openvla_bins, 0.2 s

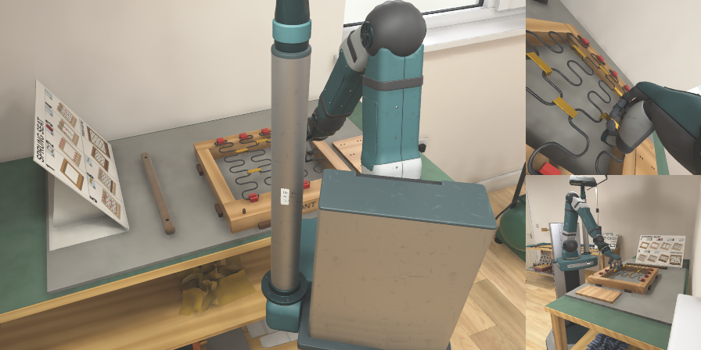R 113 -54 1293, 5 72 69, -35 -63 69, 2, tips 18 32 106, 19 54 108, 7 44 69. Base. Camera 830, -1 -79 -61

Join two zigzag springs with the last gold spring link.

128 132 131 129 128 128 1 128 128 128 128 128 128 128 128 128 128 128 128
